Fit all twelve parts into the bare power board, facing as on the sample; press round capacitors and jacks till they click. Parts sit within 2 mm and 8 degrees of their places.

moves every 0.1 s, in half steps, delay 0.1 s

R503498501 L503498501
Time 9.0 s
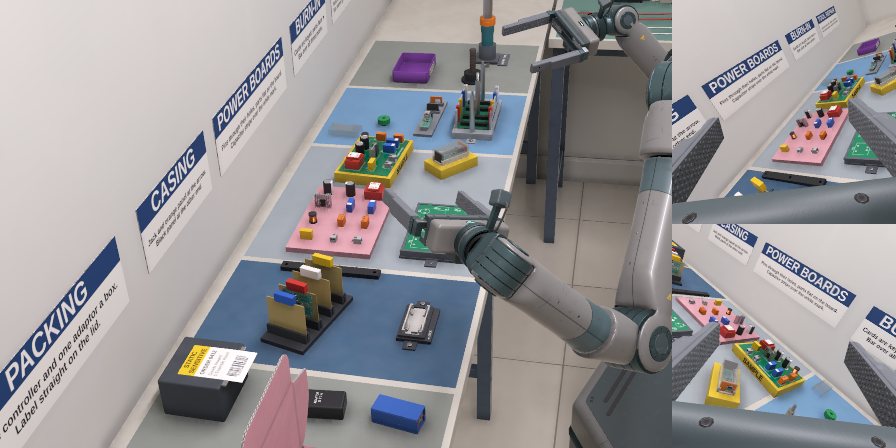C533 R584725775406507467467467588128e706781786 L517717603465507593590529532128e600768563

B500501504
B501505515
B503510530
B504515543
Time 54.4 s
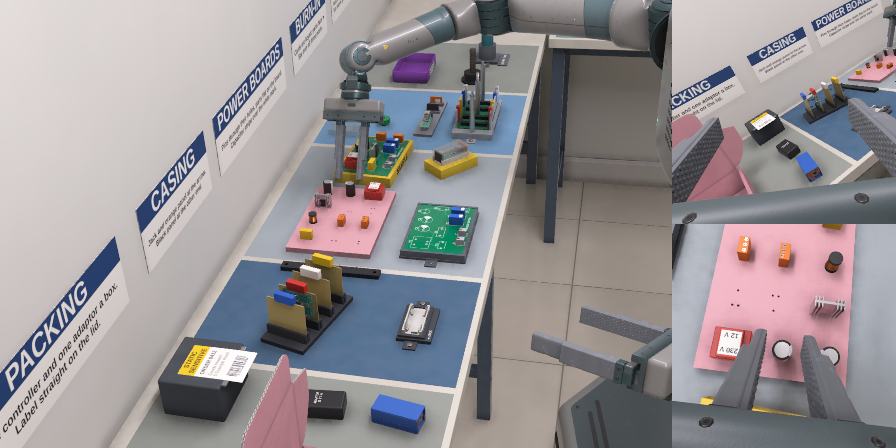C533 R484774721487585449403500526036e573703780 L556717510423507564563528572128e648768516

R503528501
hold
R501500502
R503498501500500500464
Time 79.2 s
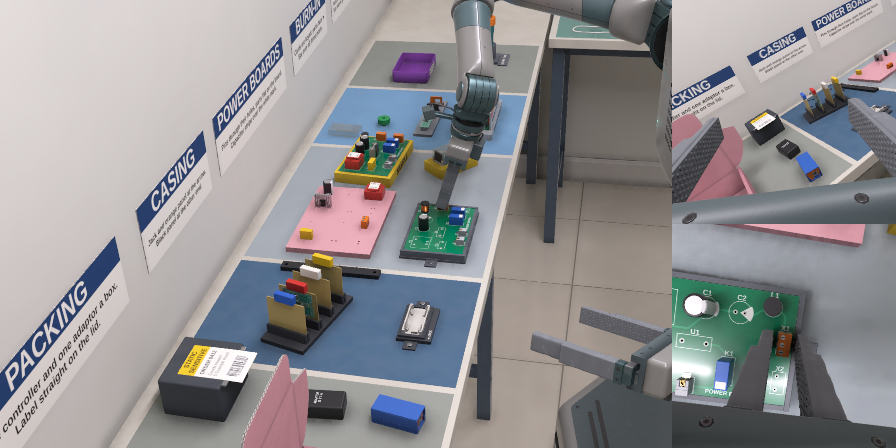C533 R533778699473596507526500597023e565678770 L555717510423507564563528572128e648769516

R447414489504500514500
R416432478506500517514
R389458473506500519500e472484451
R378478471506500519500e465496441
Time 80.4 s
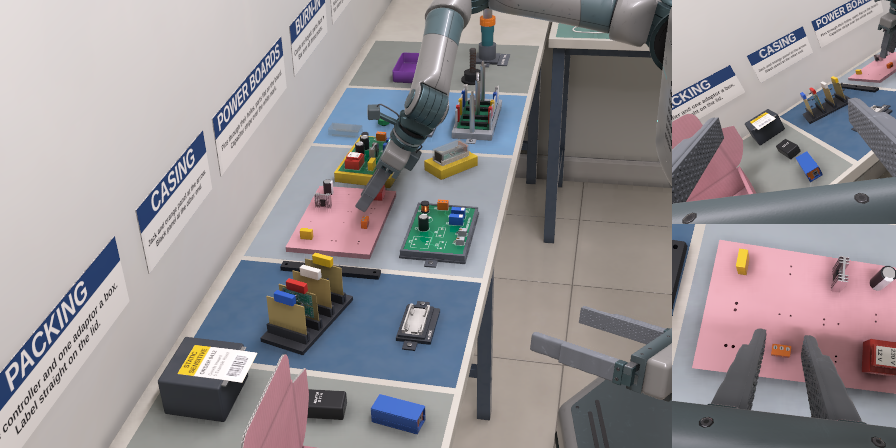C533 R491770688450585514527500596037e554677750 L555718510423507564563528572128e648768516

hold
hold
hold
R501514502
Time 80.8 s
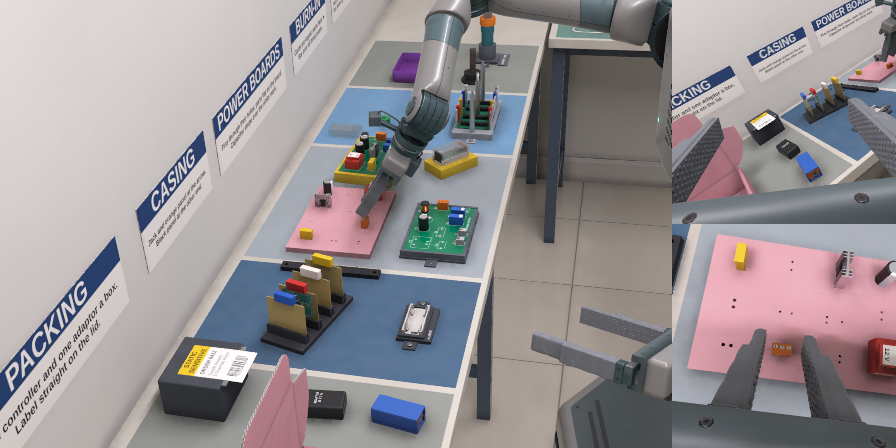C533 R491773688449585514526500596037e554678750 L556717510423507564563528572128e648768516

R501530502
R501544502
R501542502
R503530501
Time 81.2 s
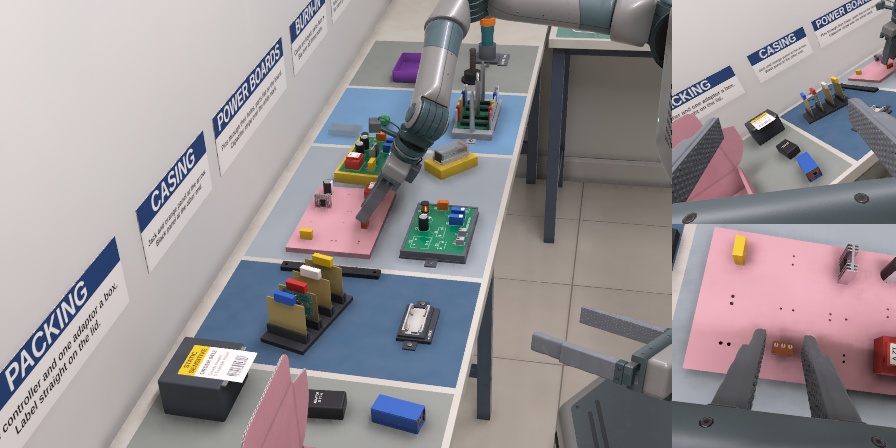C533 R490779688449585514526500596037e553683749 L555717510423507564563528572128e648768516

hold
hold
R501498502500500500463
hold
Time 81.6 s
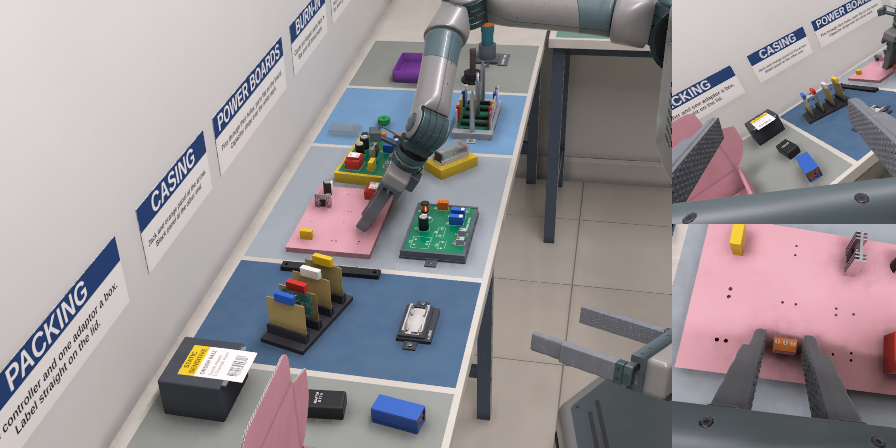C533 R491781688449585514526500596037e553684749 L555717510423507564563528572128e648768516

hold
hold
R503498503
hold
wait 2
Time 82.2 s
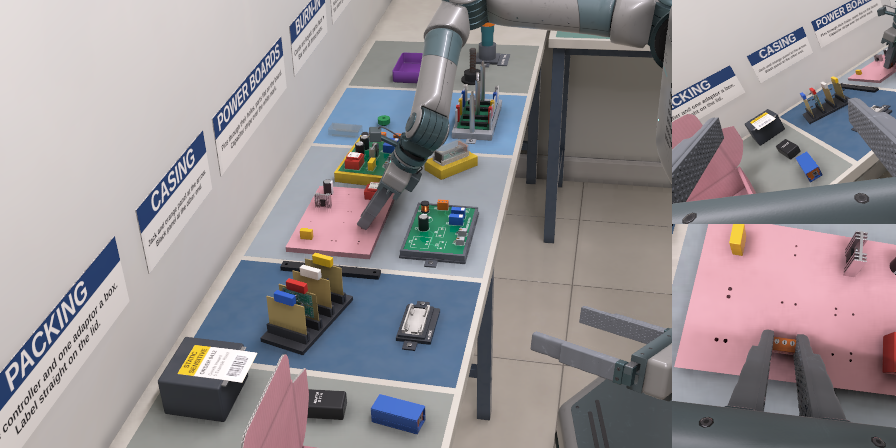C533 R491781688449585514526500596022e553684749 L555717510423507564563528572128e648768516

R501478502e499480494
R503456501
R504426500500492500500
R509410500500484500500
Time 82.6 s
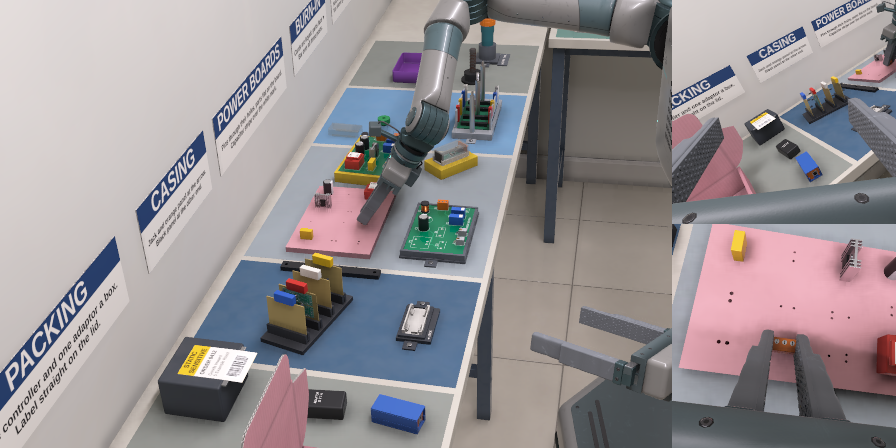C533 R491777688449585514526500597022e553681749 L555718510423507564563528572128e648768516

R518420501500474500500
R528440503500466500500e529456544
R539460504500460500500e533468555
R546470506500458500500e538474560
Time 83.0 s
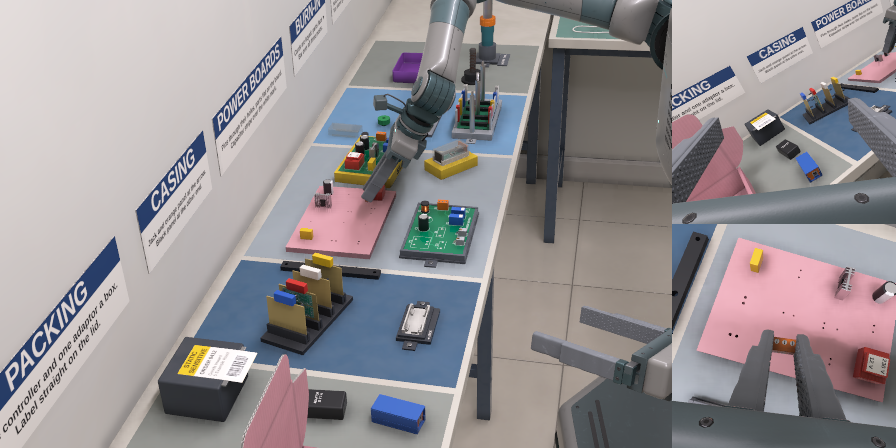C533 R495763688447585503506500600022e559670758 L555717510423507564563528572128e648768516

R553478507500456500500e540480561
R556484508500454500500e543484562
R559488509499454498500e545488561
R561492508499456498500e544492559
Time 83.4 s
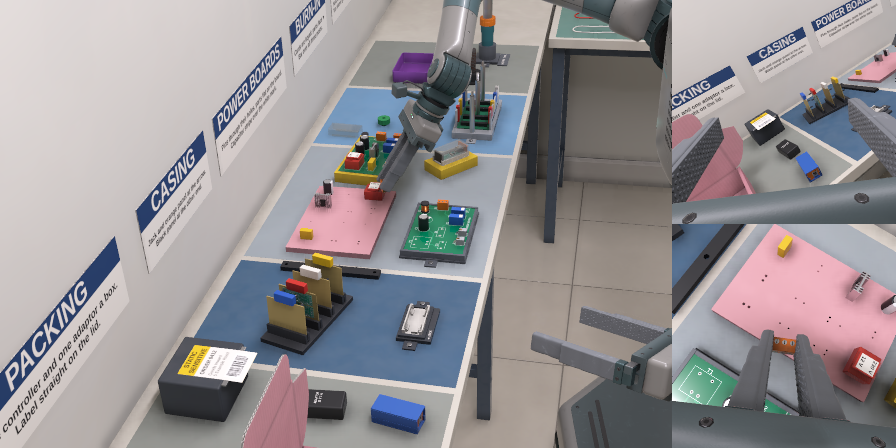C533 R503760689448585491482499598022e565668767 L556717510423507564563528572128e648768516

R561494508499456498500e544492555
R561496508500454500500e545490552
R561498508500454500500e544492548
R563500509499454498500e547502551
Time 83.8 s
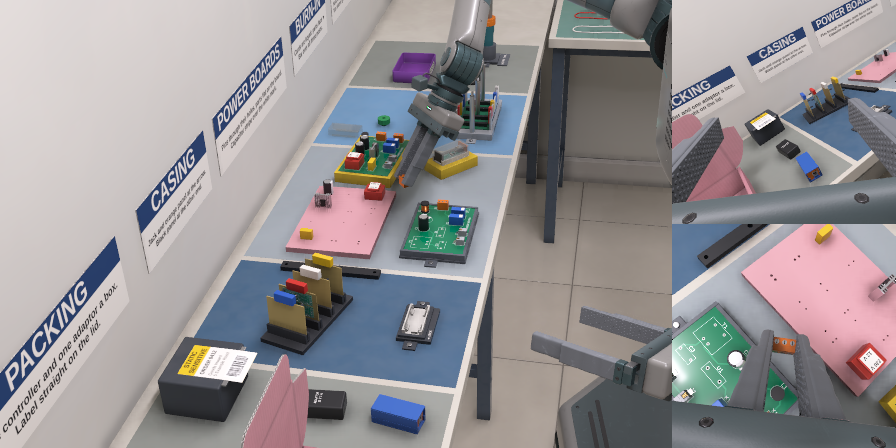C533 R514759690453585476455500589022e573666777 L555718510423507564563528572128e648768516

R561500510499456498500e545516552
R563502509499456498500
R561502510498454501500e544522544
R563506509498454501500e542518540
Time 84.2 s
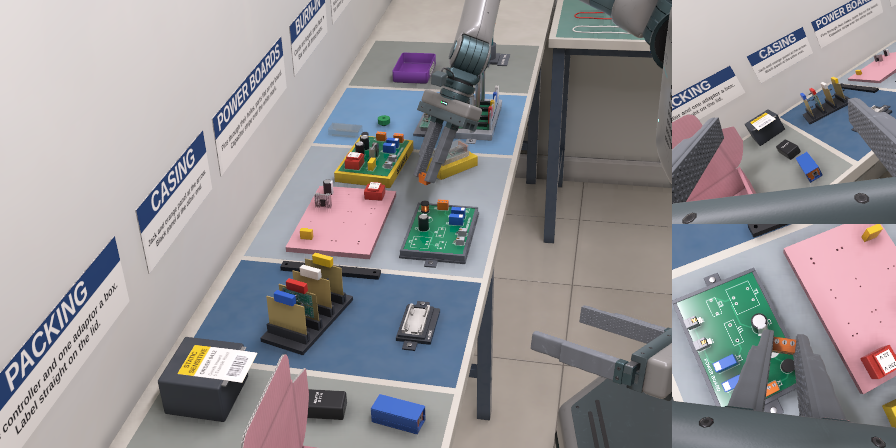C533 R525760692461585464432500573022e581668786 L555717510423507564563529572128e648768516

R562510512500454500500e542522540
R562512512500454500500e537528534
R560520511500454500500e530530528
R556526508499456498500
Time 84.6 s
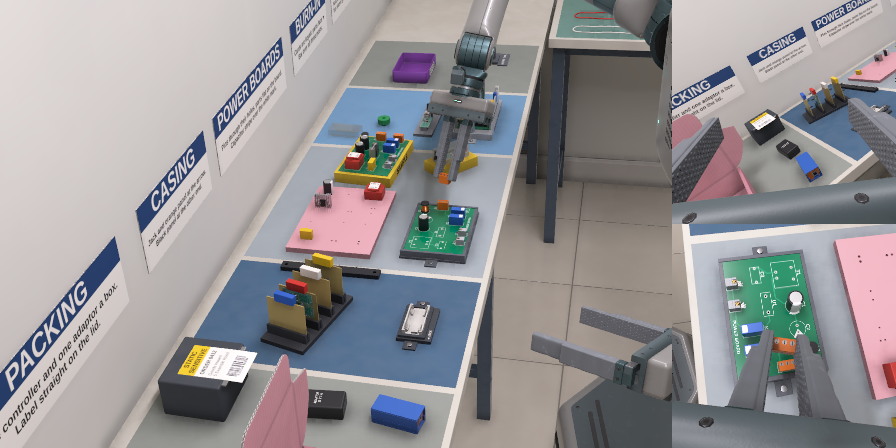C533 R537762694475585454412500548022e591673795 L556717510423507564563528572128e648768516

R549544507499460498500
R538560507500464500500
R525566506500476500500e494552501
R512560503e494556501
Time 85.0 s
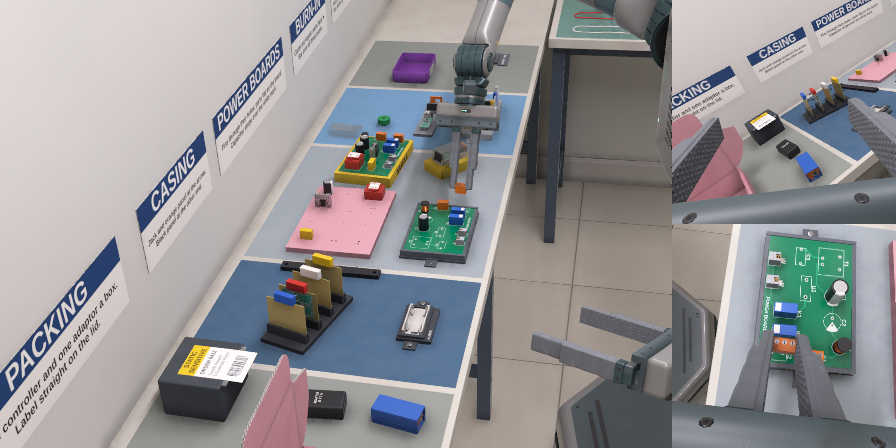C533 R543770695485585449404501529022e592677797 L556717510423507564563528572128e648768516

R505538502
hold
hold
hold
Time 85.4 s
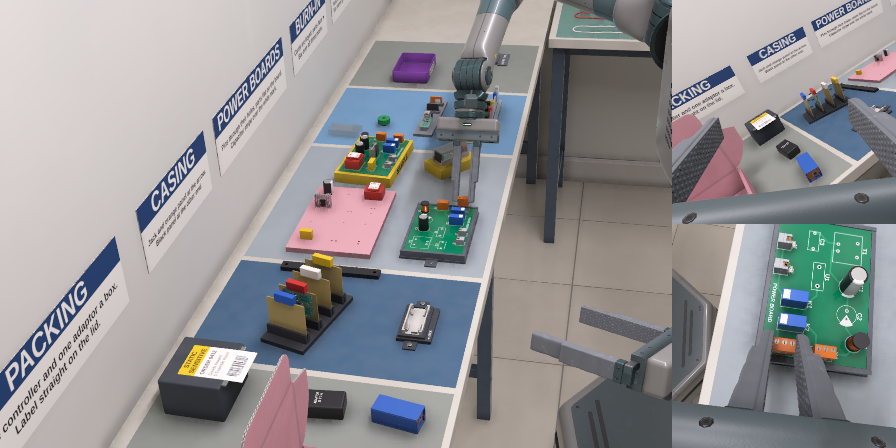C533 R544777695487585449403501526022e591684797 L556717510423507564563528572128e648768516

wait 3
R502504499
R502508499
R502510499
R501508502
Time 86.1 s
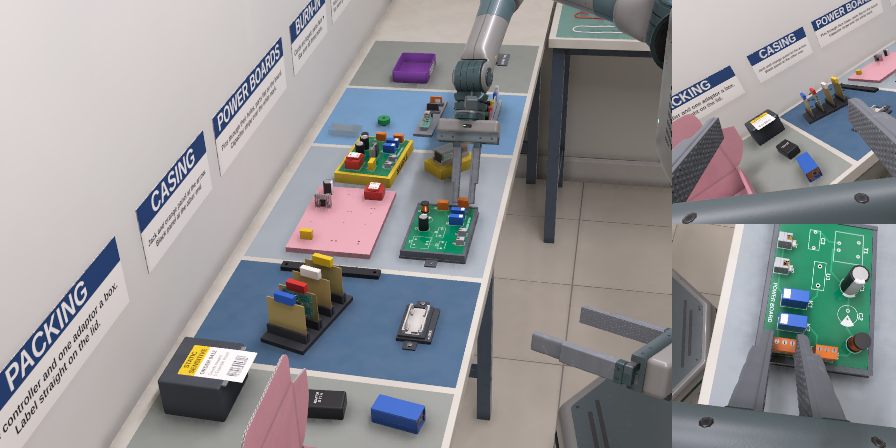C533 R544778695487585449403501526022e591685797 L555717510423507564563528572128e648768516

R501508502
R503508501
R503508501
R503508501
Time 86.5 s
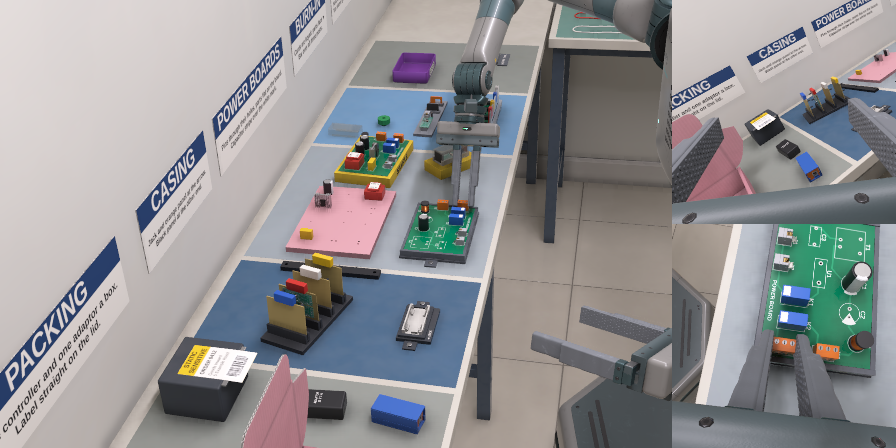C533 R544780695487585449403501526022e591686797 L555717510423507564563528572128e648768516

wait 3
R503500501500500500511
hold
R503498501
hold
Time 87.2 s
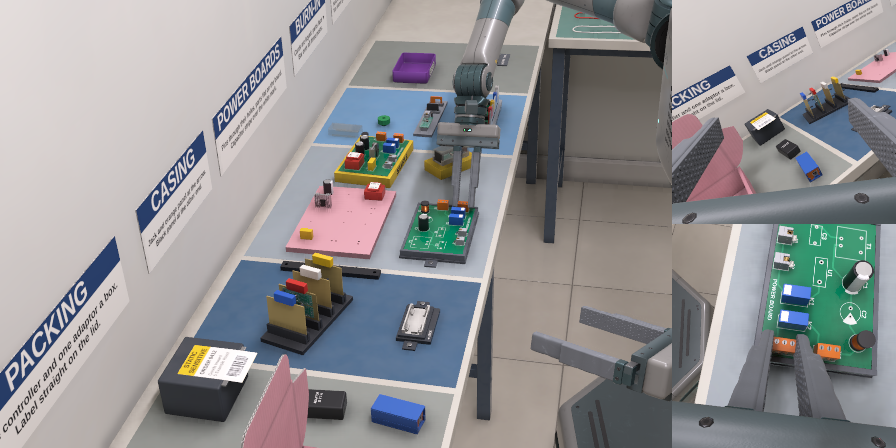C533 R544780695486585449404500526022e591686797 L555717510423507564563528572128e648768516

hold
hold
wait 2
R501480502
R501460502500502500500
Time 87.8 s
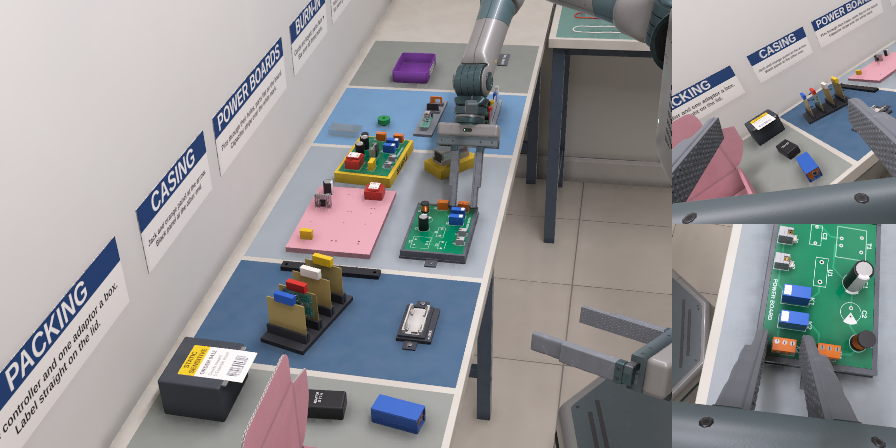C533 R544780695486585449403500526033e591686797 L555717510423507564563528572128e648768516

R497434503500510500500
R493422503500522500500
R482428508500532500500e516460506
R474442511500538500516
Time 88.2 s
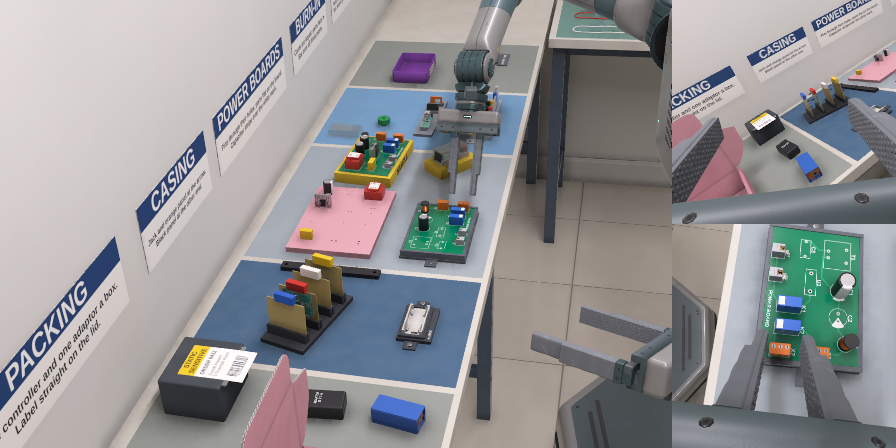C533 R543770695484585450405500532033e593682798 L555717510423507564563528572128e648768516

R465458515500540500500
R458466519500542500500
R453474523500544500500
R452478524500544500500
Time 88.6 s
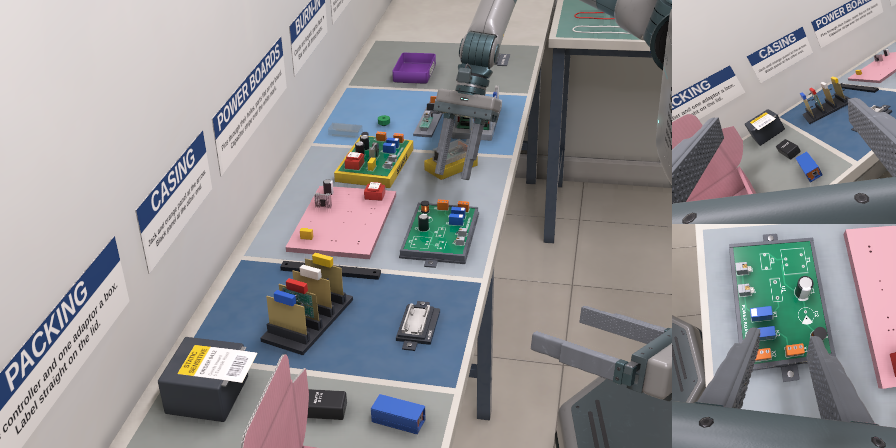C533 R537762698472585455416501554049e595677799 L555717510423507564563528572128e648768516

R450484525500544500500
R448490525502544499500e478496486
R449494527503544501500e475496483
R449494527501544502500e474498481
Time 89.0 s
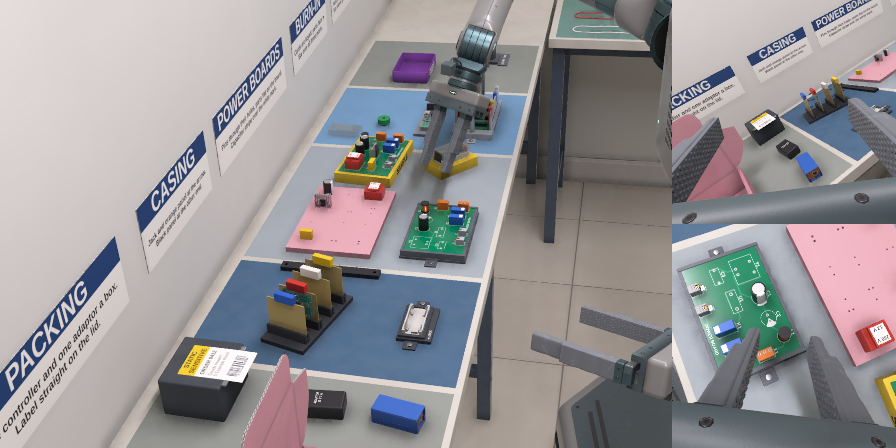C533 R528759702461585465434501575049e593677797 L556717510423507564563529572128e648768516

R451496526501544502500
R449498527500544500500
R449498527500544500500
R451500526500542500500
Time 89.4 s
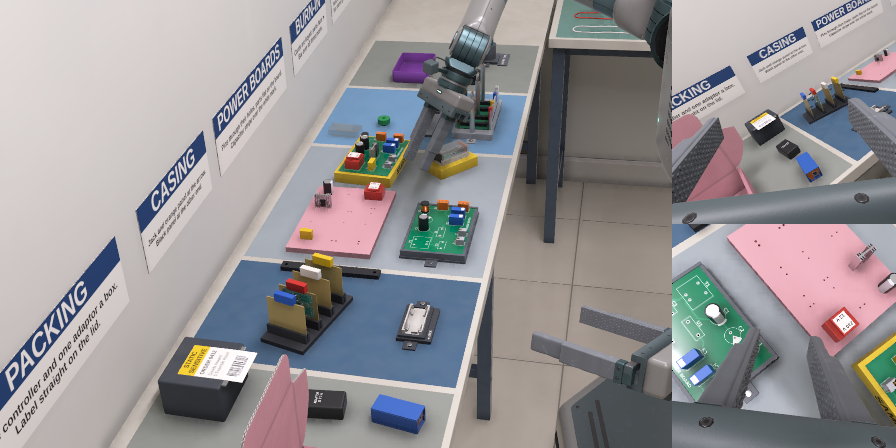C533 R519758707453585477457500590049e588677794 L556717510423507564563528572128e648768516

R451502528501544502500e469498474
R451502528501544502500e465500470
R451506528501544502500e465500470
R453506528500544500500e464506468
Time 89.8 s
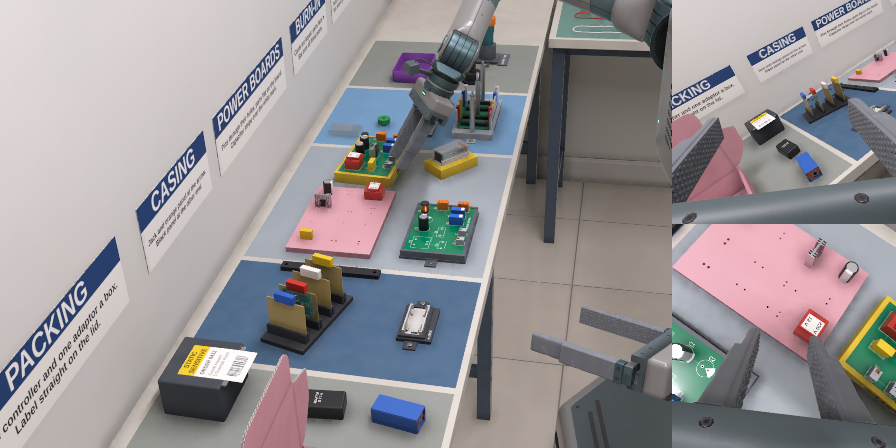C533 R509759712449586491482500598049e583678790 L555718510423507564563528572128e648769516

R456514529502542499500
R459520527502542499500
R464534523500540500500
R470546520500536500500
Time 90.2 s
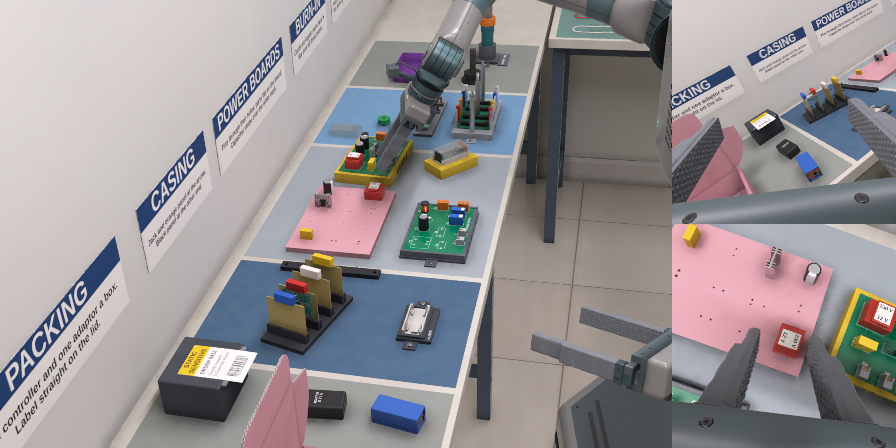C533 R501761716449586505509500600049e576679784 L555717510423507564563528572128e648769516

R481552515501524502500
R493548508501512502500e480528480
R500534504
hold
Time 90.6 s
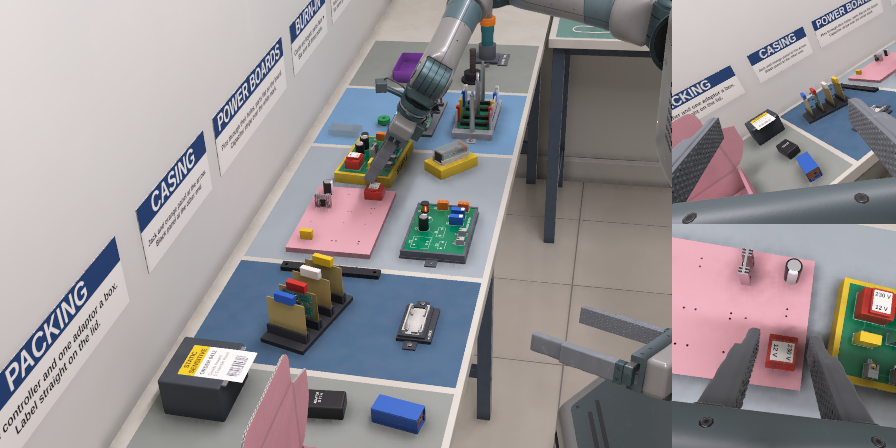C533 R496770719451586514526500597049e571685779 L555717510423507564563528572128e648769516

hold
hold
hold
R503514501
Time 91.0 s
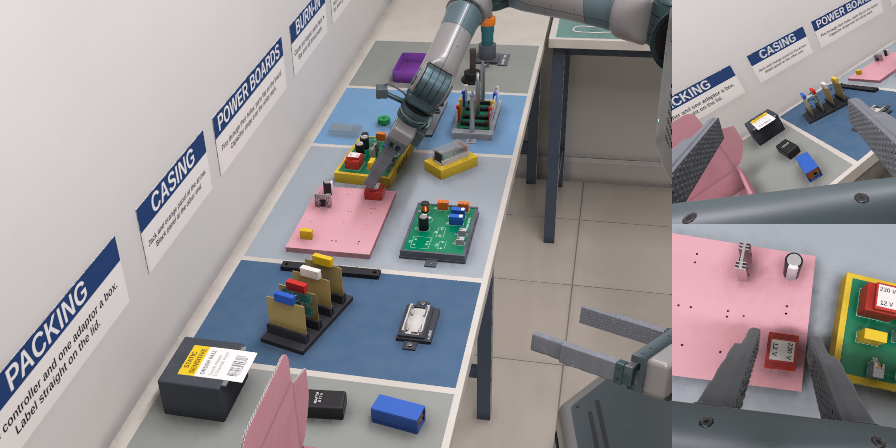C533 R496772719450586514526500596049e571686779 L555718510423507564563528572128e648768516

R503530501
R503544501
R503542501
R503528501
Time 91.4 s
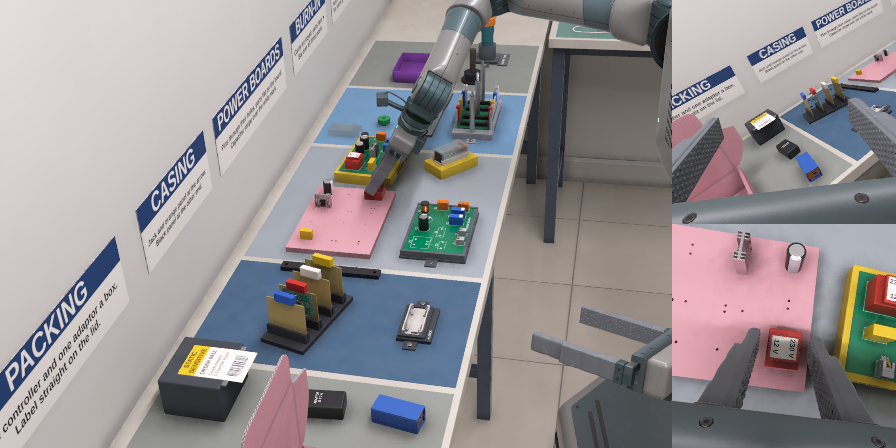C533 R496778719450586514526500597049e570689778 L555717510423507564563528572128e648768516

hold
hold
R501498502500500500460
R502498504500500500460
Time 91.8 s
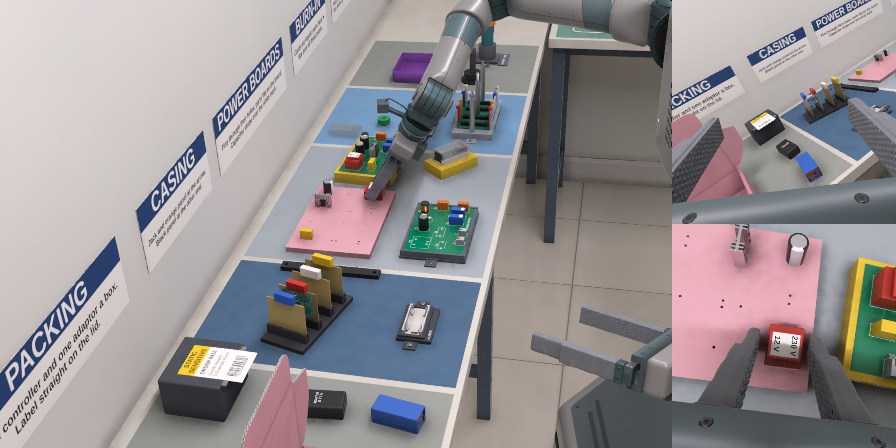C533 R497781719450586514526500597048e570691778 L555717510423507564563528572128e648768516

R501498502500500500466
hold
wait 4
R503478501e500484500 Le498502501
R503456501500498500500e504470505
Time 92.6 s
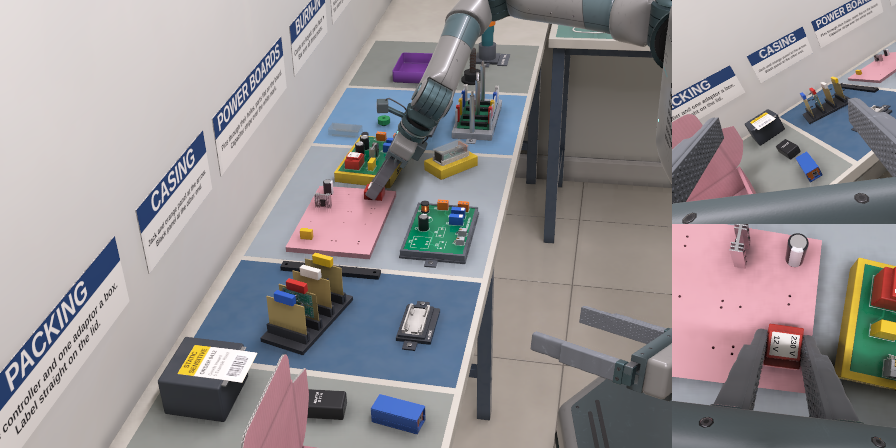C533 R496781719450586514526500596034e570691778 L555717510423507564563528572128e648768516

R504428498500492500500e512452512
R506416493500484500500e515450513
R509420481500474500500e519452518
R511440471500466500500e515468513
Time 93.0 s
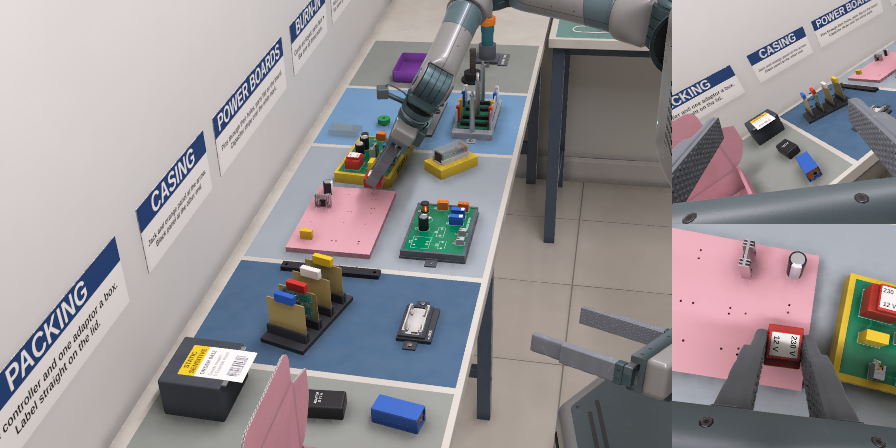C533 R497771718450586512522500598034e572684779 L555718510423507564563528572128e648769516

R517462460500460500500e515476513
R517470451498456501500
R521478445498456501500
R523482444500456500500
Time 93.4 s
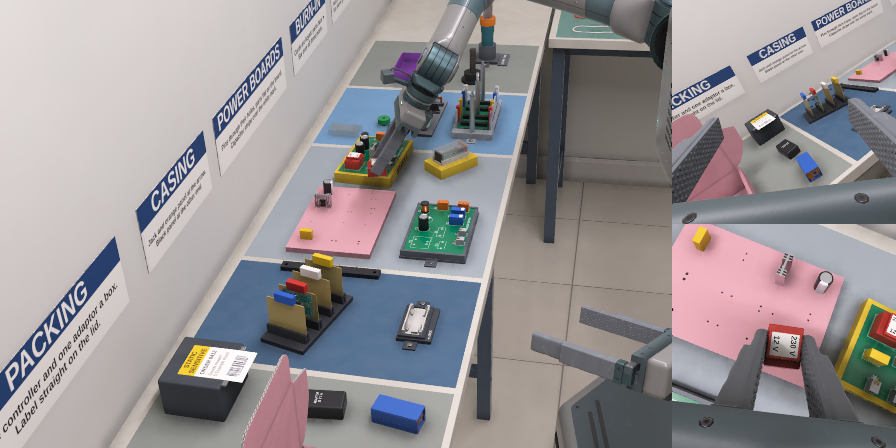C533 R499762711449586500499500600034e575679782 L555718510423507564563528572128e648769516

R525488443500454500500
R525490443500454500500e499490498
R527494442498454501500e498488496
R527494442498456501500e494492492
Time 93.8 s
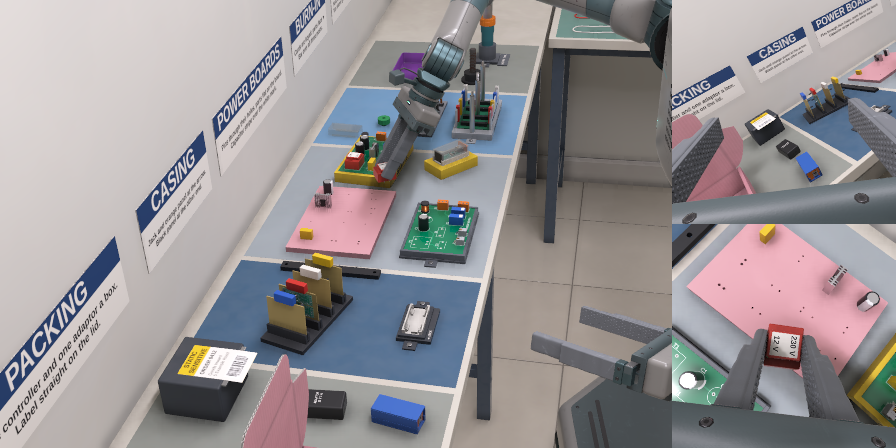C533 R503759699451586484467499594034e575677782 L555717510423507564563528572128e648768516

R527498442500456500500e491496491
R527496442500454500500e491494489
R527498442500454500500e490492487
R528498444498454501500
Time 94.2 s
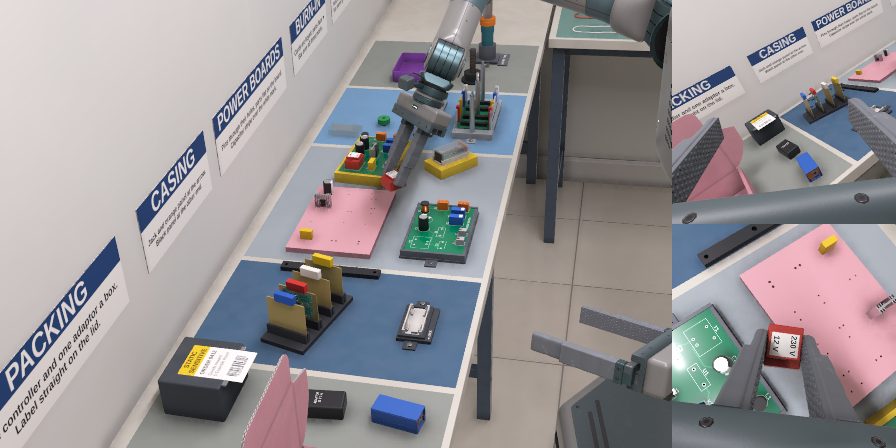C533 R507759690457586472445499584034e574676781 L555717510423507564563528572128e648768516

R528500444498456501500
R528504446499456498500
R530508445500456500500
R530510445500454500500
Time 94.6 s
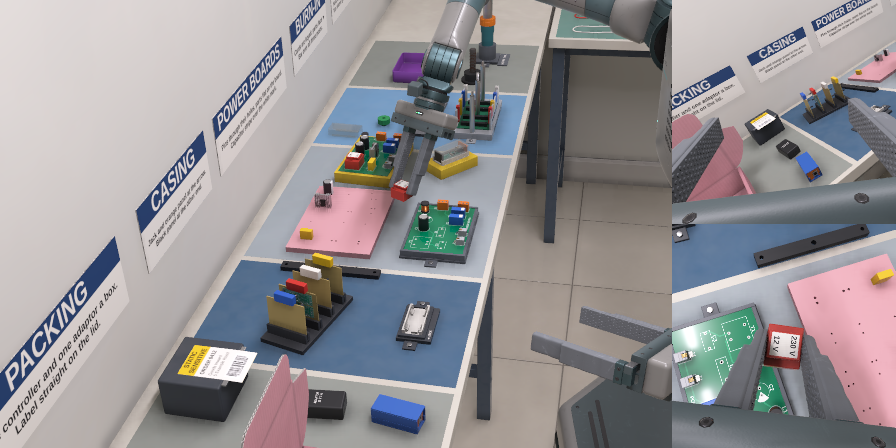C533 R512760680466586461424500565034e572676778 L555717510423507564563528572128e648769516

R527516448498454501500e477510473
R526524451498456501500e474522470
R524542461500460500500e476532476
R521556469500466500500e475548474
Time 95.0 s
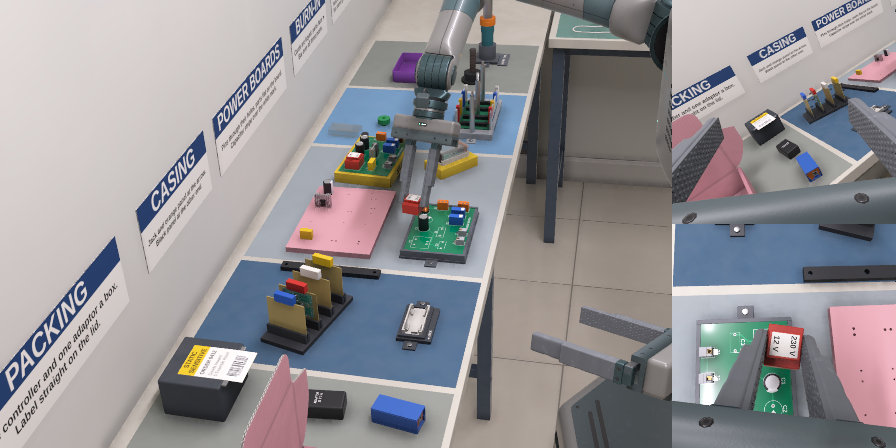C533 R517764669480586452408500538034e566679772 L555717510423507564563528572128e648768516

R512562484e484544483
R507556492498490501500
R504536500
hold
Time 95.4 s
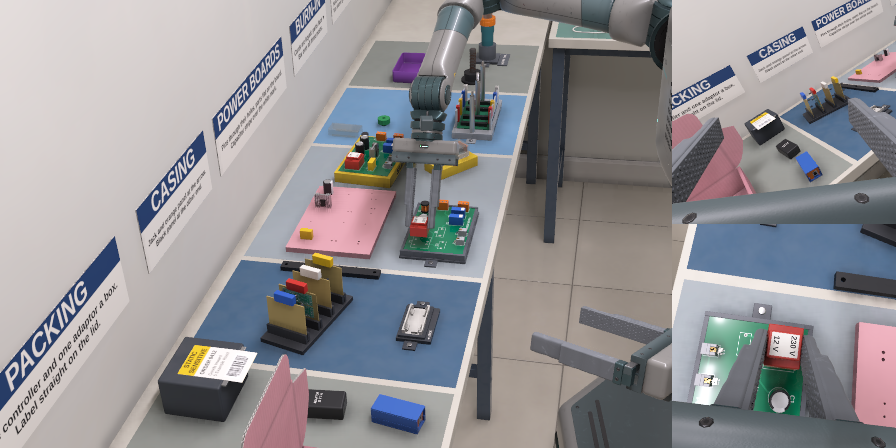C533 R519774665486586450404500526034e564685770 L555718510423507564563528572128e648769516

hold
hold
R501502502
R502506504
